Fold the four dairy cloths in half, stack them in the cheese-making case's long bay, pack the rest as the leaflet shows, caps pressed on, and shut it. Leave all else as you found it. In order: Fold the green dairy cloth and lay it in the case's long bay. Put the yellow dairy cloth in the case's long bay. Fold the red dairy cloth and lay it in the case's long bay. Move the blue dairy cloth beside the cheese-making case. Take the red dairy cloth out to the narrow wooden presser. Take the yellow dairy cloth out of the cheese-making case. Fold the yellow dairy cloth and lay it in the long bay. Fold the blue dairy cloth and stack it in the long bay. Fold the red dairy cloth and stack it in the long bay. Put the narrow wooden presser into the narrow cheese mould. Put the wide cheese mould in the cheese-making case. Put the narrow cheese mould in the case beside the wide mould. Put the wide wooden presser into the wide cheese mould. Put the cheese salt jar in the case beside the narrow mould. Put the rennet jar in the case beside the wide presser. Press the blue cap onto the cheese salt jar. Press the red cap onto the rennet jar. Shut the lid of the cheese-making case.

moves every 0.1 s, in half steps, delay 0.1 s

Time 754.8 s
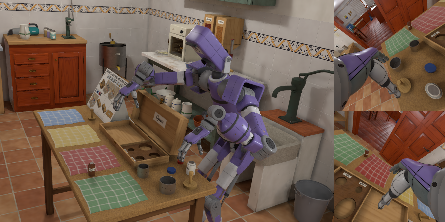C520 R460654675500600500414500449096t515488623i521606624m504606625r487607622e482638757 L541675592500600500586500552096t515512623i521394624m504394625r487393622e625666606

hold
R500494500e501488502 L500494500
R500478500e502466508 L500480500e507472496
R500458500499500502500e503444512 L500462500499500502500e511450495
R502446501e505434509 L500446500e509440495
R502440501e509430508 L500440500e505438496
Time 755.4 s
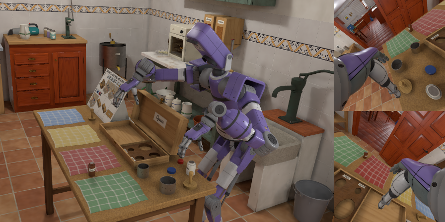C520 R460648675499600499414499448096t515488623i521606624m504606625r487607622e482631758 L541669592499600500586501552096t515512623i521394624m504394625r487393622e626661605

R500444500e511432507 L500444500e504440499
R500452500498500501500e512438507 L500454500e507446504
R500454500e515440508 L500454500e508446506
R500456500e517438508 L500456500e508446506
R500460500e518440505 L500460500e509448508
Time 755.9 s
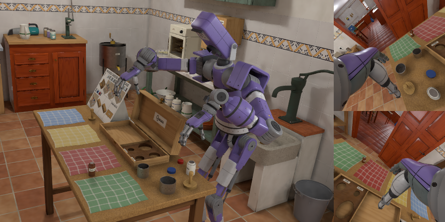C520 R460633675498600499414498449096t515488623i521606624m504606625r487607622e485613759 L541654592499600500586501552096t515512623i521394624m504394625r487393622e627645605

R500472500502500499500e520446504 L500470500e510454512
R499486498501500498500e522452504 L500482500e508460514
R498504499501500498500e513474502 L500502500501500498500e507478510
R498510501
hold
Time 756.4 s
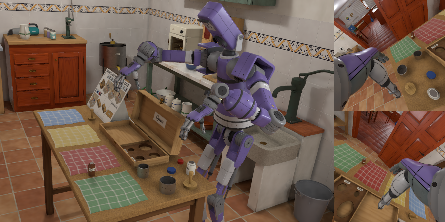C520 R460629675500600500414500448096t515488623i521606624m504606625r487607622e490600760 L541650592500600501586499552096t515512623i521394624m504394625r487393622e629634608

hold
R500494500500500500500
hold
B500501500
B500504500
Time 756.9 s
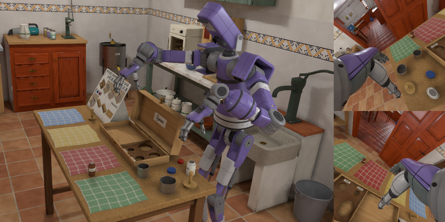C520 R460630675500600500414500448096t515488623i521606624m504606625r487607622e490601760 L541650592500600500586500552096t515512623i521394624m504394625r487393622e629634608

B500508500
B500511500
B500514500
B500518500
B500521500
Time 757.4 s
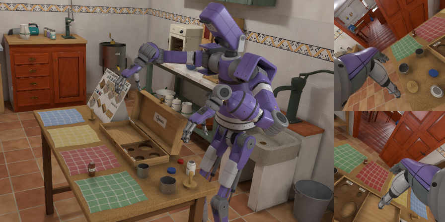C520 R463630670500600500414500448096t515488623i521606624m504606625r487607622e492601757 L543650588500600500586500552096t515512623i521394624m504394625r487393622e631634604

B500523499
B500526499
B500528500
L500500500 B500531500
B500532500
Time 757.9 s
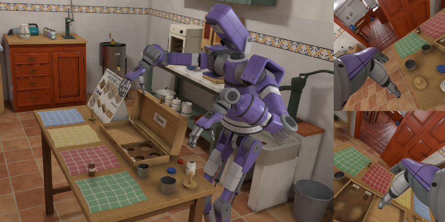C520 R469630659500600500414500449096t515488623i521606624m504606625r487607622e499601746 L550650576500600500586500551096t515512623i521394624m504394625r487393622e638634593

B500535499
B500536500
B500537500
B500538500
B500540499
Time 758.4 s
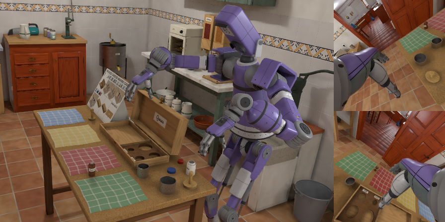C520 R479630643500600500414500449096t515488623i521606624m504606625r487607622e508601730 L560650560500600500586500551096t515512623i521394624m504394625r487393622e647634577

B500540499
B500541499
B500540500
B500540500
B500539500
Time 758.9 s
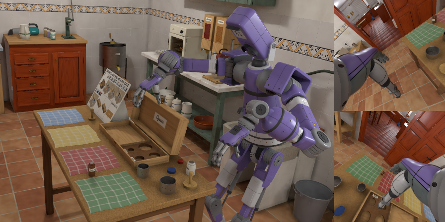C520 R490629624500600500414500449096t515488623i521606624m504606625r487607622e519601712 L571650541500600500586500551096t515512623i521394624m504394625r487393622e658634558

B500539499
B500537499
B500535500
B500534500
B500532500
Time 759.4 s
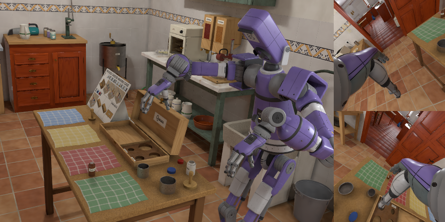C520 R500629607500600500414500449096t515488623i521606624m504606625r487607622e530601695 L581650524500600500586500551096t515512623i521394624m504394625r487393622e668634541

B500530499
B500528500
B500526500
B500522500
B500519499
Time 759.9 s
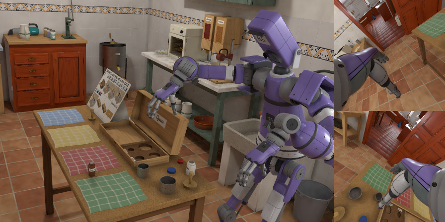C520 R508629594500600500414500449096t515488623i521606624m504606625r487607622e538601681 L588650511500600500586500551096t515512623i521394624m504394625r487393622e676634527

B500517499
B500514500
B500510500
B500507500
hold
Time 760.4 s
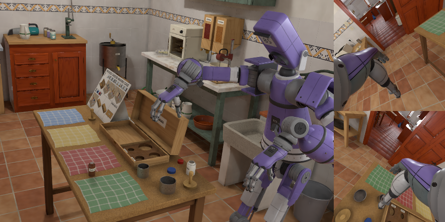C520 R512629588500600500414500449096t515488623i521606624m504606625r487607622e542601674 L592650505500600500586500551096t515512623i521394624m504394625r487393622e680634520

B500502500
B500502499
B500503498
B500504496
B500506494
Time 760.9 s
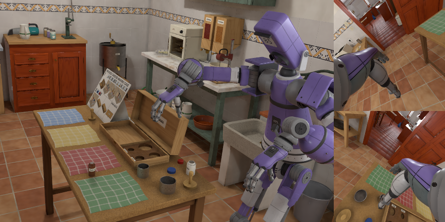C520 R512629588500600500414500449096t515488623i521606624m504606625r487607622e543601673 L592650504500600500586500551096t515512623i521394624m504394625r487393622e681634519

B500508493
B500509492
B500511491
B500512489
B500514488
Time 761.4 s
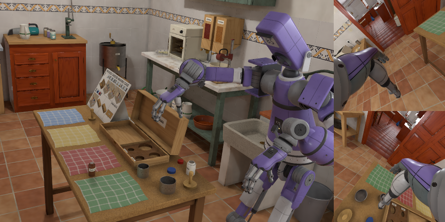C520 R513629588500600500412500452096t515488623i521606624m504606625r487607622e546601672 L591650502500600500588500548096t515512623i521394624m504394625r487393622e680634514

B501515487
B501516486
B500518484
B500519482
B500521481
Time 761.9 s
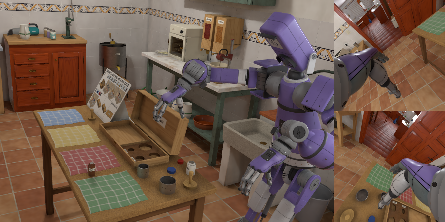C520 R515630588500600500410500457096t515488623i521606624m504606625r487607622e552601670 L588650498500600500590500543096t515512623i521394624m504394625r487393622e677634506

B500522480
B500523480
B501525479
B501526477
B501527476
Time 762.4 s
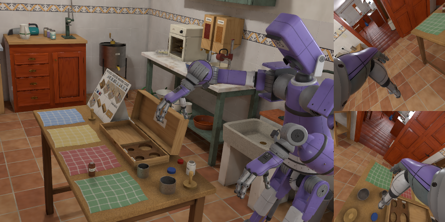C520 R518629587500600500407500464096t515488623i521606624m504606625r487607622e561601667 L584649492500600500593500536096t515512623i521394624m504394625r487393622e674634494

B501528475
B501529474
B500531472
B500532472
B501532472
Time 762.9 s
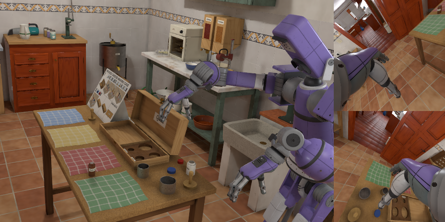C520 R521630587500600500404500473096t515488623i521606624m504606625r487607622e572601662 L577650486500600500596500527096t515512623i521394624m504394625r487393622e667634479

B501533471
B501534469
B501535468
B501536468
B501538467
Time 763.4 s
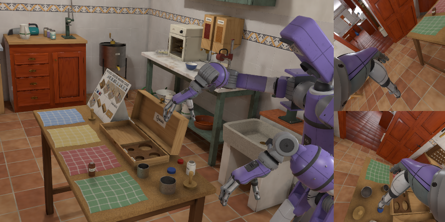C520 R525629586500600500401500484096t515488623i521606624m504606625r487607622e584601655 L570650479500600500599500516096t515512623i521394624m504394625r487393622e658634462

B501538466
B502538466
B502538466
B501540465
B501540464
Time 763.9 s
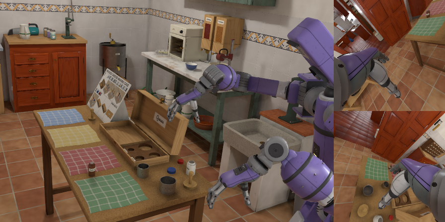C520 R529629584500600500400500497096t515488623i521606624m504606625r487607622e596601645 L560650472500600500600500503096t515512623i521394624m504394625r487393622e646634444

B501541463
B501540464
B501541464
B502542463
B502542463
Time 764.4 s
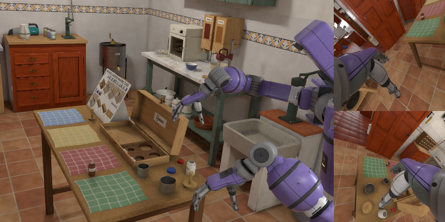C520 R534629581500600500401500510096t515488623i521606624m504606625r487607622e608601633 L549649467500600500599500490096t515512623i521394624m504394625r487393622e630634427

R499500498 B501541463
B501542463
B501542463
B502542462
B502543462
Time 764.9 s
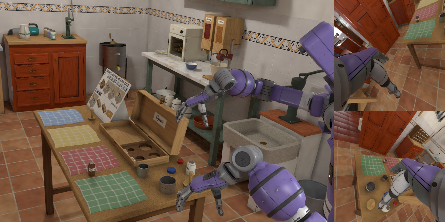C520 R538629578500600500403500524096t515488623i521606624m504606625r487607622e618601619 L537649462500600500597500476096t515512623i521394624m504394625r487393622e612634412

B502542463
B501542462
B501541463
B501541464
B501541464
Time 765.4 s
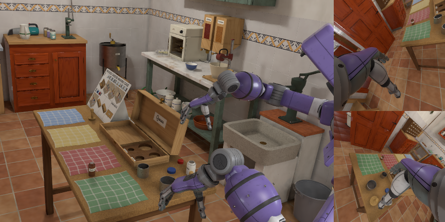C520 R541629574500600500407500537096t515488623i521606624m504606625r487607622e627601604 L524649460500600500593500463096t515512623i521394624m504394625r487393622e592634400

B501541464
B502540464
B502539465
B501540464
B501538466
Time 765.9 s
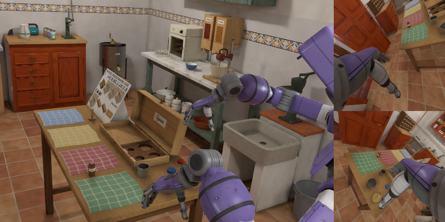C520 R544629570500600500413500549096t515488623i521606624m504606625r487607622e632601588 L512650459500600500587500451096t515512623i521394624m504394625r487393622e571634390

B501539466
B501537468
B501537467
B501536468
B501534469
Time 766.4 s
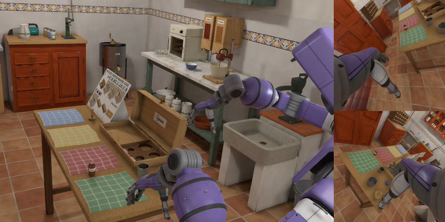C520 R546629566500600500420500560096t515488623i521606624m504606625r487607622e636601572 L500650460500600500580500440096t515512623i521394624m504394625r487393622e550634384

B501533470
B501533470
B501532472
B501532472
B501530474
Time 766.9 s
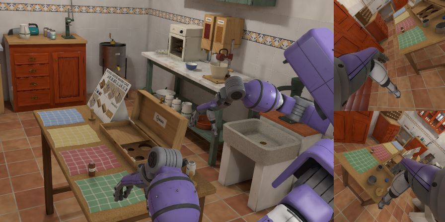C520 R547629562500600500427500568096t515488623i521606624m504606625r487607622e638601559 L490650462500600500573500432096t515512623i521394624m504394625r487393622e531634381

B500529475
B500527476
B501526476
B501525477
B500524479
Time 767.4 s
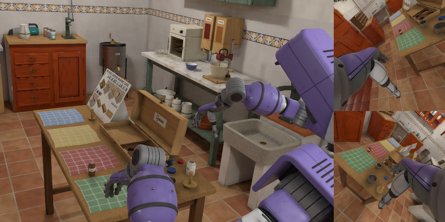C520 R548629559500600500433500574096t515488623i521606624m504606625r487607622e638601547 L482649464500600500567500426096t515512623i521394624m504394625r487393622e515634380

B500523480
B501521481
B501520482
B500519483
B500517485
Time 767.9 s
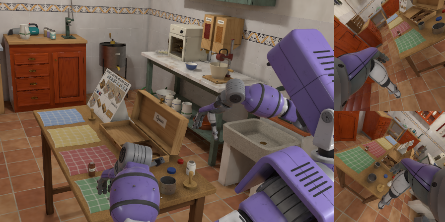C520 R548629557500600500439500579096t515488623i521606624m504606625r487607622e637601538 L476650466500600500561500421096t515512623i521394624m504394625r487393622e503634380

B500515486
B500514488
B500513488
B500512490
B500510491
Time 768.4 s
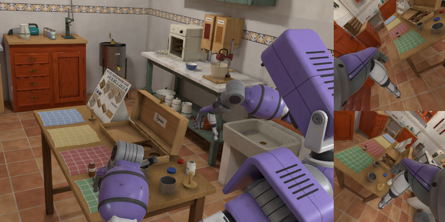C520 R549629555500600500443500582096t515488623i521606624m504606625r487607622e636601531 L472650468500600500557500418096t515512623i521394624m504394625r487393622e494634381

B500508493
B500506494
B500505496
B500504497
hold
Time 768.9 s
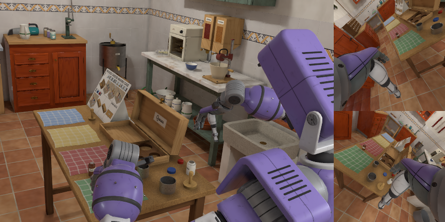C520 R549629554500600500444500583096t515488623i521606624m504606625r487607622e636601528 L470650469500600500556500417096t515512623i521394624m504394625r487393622e490634382

hold
hold
hold
R498500499
R492504494495500506500
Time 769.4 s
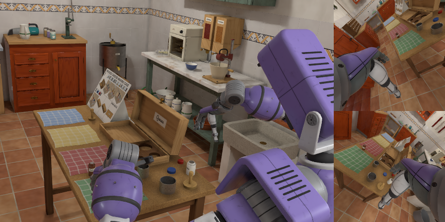C520 R549629554500600500445500583096t515488623i521606624m504606625r487607622e636601528 L470650469500600500555500417096t515512623i521394624m504394625r487393622e489634382

R486508488491500511500
R480512481486502517500e504510501
R471516471480502523500e506512500
R461516461471502529500e508518500
R457512454465504536500e510524497
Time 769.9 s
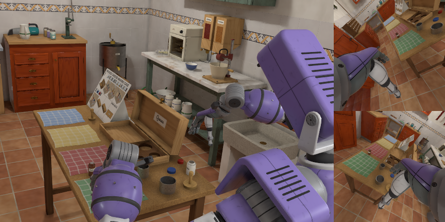C520 R543632548486598487445503584096t515488623i521606624m504606625r487607622e636603528 L470650469500600500555500417096t515512623i521394624m504394625r487393622e489634382

R454512449458508540500e512528497
R452504443449510545500e513532496
R453494441441512547500e515536495
R456480442434516551500e519536494
R459470447424520552500e521538492
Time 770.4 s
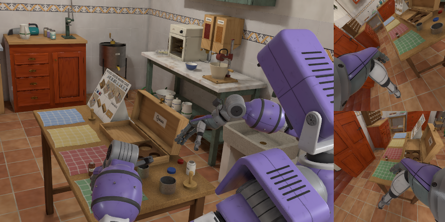C520 R528632532448570451448520583096t515488623i521606624m504606625r487607622e639610527 L470650469500600500555500417096t515512623i521394624m504394625r487393622e489634382

R467458458413522553500e522542489
R477446471404524556500e524544489
R488436489399526555500e525542486
R497426503389526556500e521544485
R507418517381522556500e514542485
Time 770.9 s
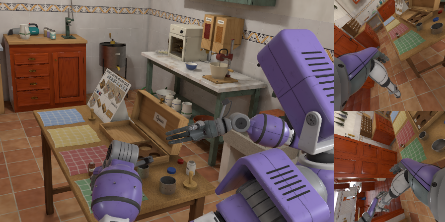C520 R521615524420486441445557561096t515488623i521606624m504606625r487607622e645621524 L470649469500600500555500417096t515512623i521394624m504394625r487393622e489634382

R515416531372518559500e508544483
R525416541368514560500e499540484
R532430553358508563500e492544481
R538462566354504562500e488546481
R543492568356504564500e485544479
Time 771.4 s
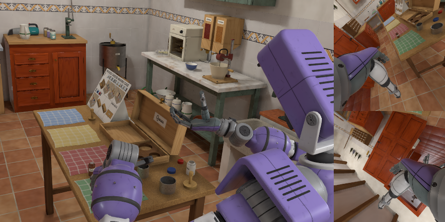C520 R528592537447418521415552492096t515488623i521606624m504606625r487607622e646631520 L470650469500600500555500417096t515512623i521394624m504394625r487393622e489634382

R545530568356504562500e487544477
R545566560359506559500e486544475
R542590544364510555500e489540476
R539612526367514552500e488538474
R536622502376518545500e490536474
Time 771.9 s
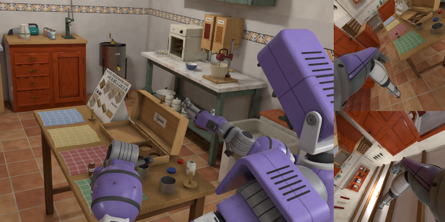C520 R541609556483487598406473480096t515488623i521606624m504606625r487607622e643642515 L470650469500600500555500417096t515512623i521394624m504394625r487393622e489634382

R534626480384520539500e493534475
R532622461393524534500e493532475
R532614447402526527500e491530476
R533602434408528519500e491526478
R533590430418528512500e492524479
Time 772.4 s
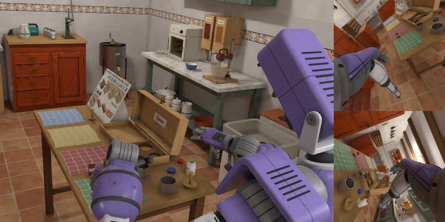C520 R550644546492573568422453542096t515488623i521606624m504606625r487607622e642651508 L470650469500600500555500417096t515512623i521394624m504394625r487393622e489634382

R531572428431526508500e494520481
R531562430440524503500e494518481
R529548437448522501500e493514483
R525536445458520498500e494512487
R522528454465516496500e495508489
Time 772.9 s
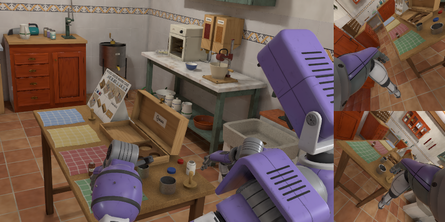C520 R559663526497598518438484577096t515488623i521606624m504606625r487607622e641656502 L470649469500600500555500417096t515512623i521394624m504394625r487393622e489634382

R518520463474512495500e495506491
R513512475482508497500e498506494
R506508486491504498500e498504499
R503502495
hold
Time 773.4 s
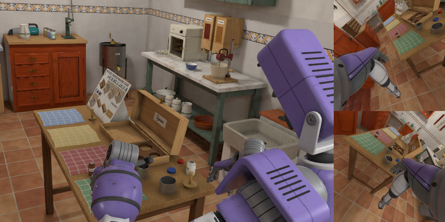C520 R563667518500600500445499583096t515488623i521606624m504606625r487607622e641658500 L470650469500600500555500417096t515512623i521394624m504394625r487393622e489634382

hold
hold
Rt500502501i500498501m500497500r500497500 L512504507t500498501i500502501m500503500r500503500
Rt500508501i500492501m500492500r500492500 L529510512t500492501i500508501m500508500r500508500
R500502500t500511501i500489501m500488500r500488500 L546514520t500489501i500511501m500512500r500512500
Rt500512500i500487500m500488500r500488500 L557518525t500488500i500513500m500512500r500512500
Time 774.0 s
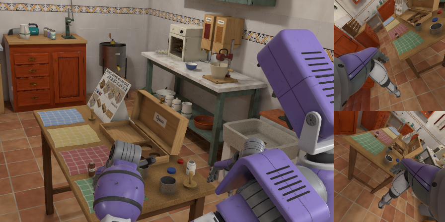C520 R563667518500600500445499583096t515491624i521603625m504603625r488603622e641658500 L472650470500600500556500417096t515509624i521398625m504397625r488397622e490635383

Rt500512500i500489500m500488500r500488500 L565520531t500488500i500511500m500512500r500512500
R500500500498500499500t500513500i500488500m500488500r500488500 L570522531t500487500i500512500m500512500r500512500
Rt500513500i500488500m500488500r500488500 L572522531t500487500i500512500m500512500r500512500
R498500501500500500500t500505500i500498500m500499500r500495500 L570522531t500495500i500502500m500501500r500506500
Rt500514499i500493500m500497500r500495500 L570522531t501486499i500507500m500503500r500505500
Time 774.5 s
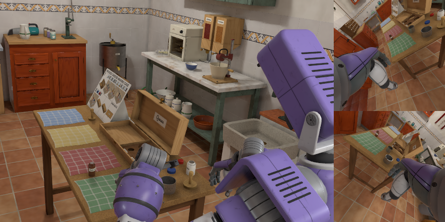C520 R563667518500600499445501583058t515510624i521583625m504584625r488584622e640658500 L489656478500600500556500417058t515490624i521417625m504416625r488416622e493642391

Rt500502500i500497500m500496500 L570520531t500498500i500502500m500504500
R499500498t500507500i500494500m500496500 L570522531t500493499i500506499m500504499
Rt501517497i500488498m500491499 L570522531t501483497i500512498m500509499
Rt500498500i500501500m500499500 L569522529t499503500i500499500m500501500
L569522529i500496501
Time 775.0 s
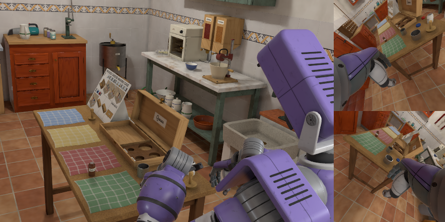C520 R562667518500600500445500583039t515522624i521574625m504578625r488579622e640658500 L508661486500600500556500417039t516478623i521426625m504422625r488421622e499650403

L562520527
L553516524
R498500501 L536512516
Rt500499500 L526508511
L512504507
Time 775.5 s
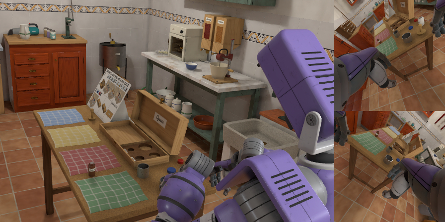C520 R562667518500600500445500583047t515516624i521578625m504578625r488579622e640658500 L523666492500600500556500417048t514485624i521422626m504422625r488421622e506655414

hold
hold
hold
hold
B500502499
B500503497
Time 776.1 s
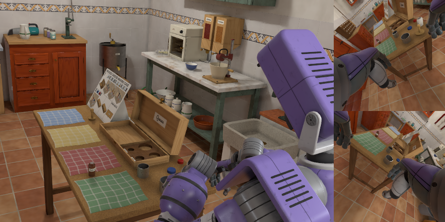C520 R562667518500600500445500583047t515516624i521578625m504578625r488579622e640658500 L525667493500600500555500417048t514485624i521422626m504422625r488421622e507656415

B500505495
B500506494
B500507493
B501509492
B501511490
